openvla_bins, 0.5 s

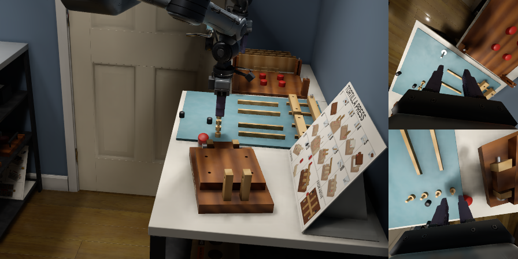R 86 -63 1593, -6 89 44, -7 44 -90, 26. L 166 -314 1899, -6 89 45, 94 -11 33, 46. Base. Camera 759, 5 -89 -45

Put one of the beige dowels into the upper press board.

128 138 134 128 128 128 71 128 128 128 128 128 128 125 128 128 128
